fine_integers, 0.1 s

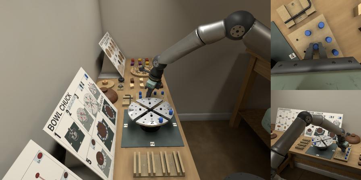R 650 -299 32, 24 -11 -96, -42 -91 0, 15. Base. Camera 715 541 556, 1 -87 -50, -100 0 -2
64987,-29912,3168,29879,-6522,4029,1470,0,0,0

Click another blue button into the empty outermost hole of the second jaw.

65020,-29805,3918,29880,-6524,4027,0,9,5,1
